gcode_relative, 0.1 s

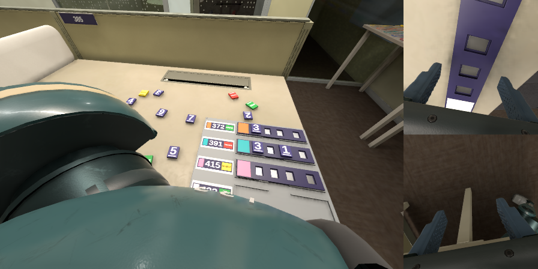R 551 -296 110, 0 -1 -100, -85 -53 0, 72. L 34 514 44, -16 16 -97, -71 -70 0, 82. Base. Head 42 49. Camera 87 52 461, 48 44 -76, 67 -74 0

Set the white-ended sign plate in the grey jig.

T2 G91 G1 X-0.1 Y0.6 Z0.1
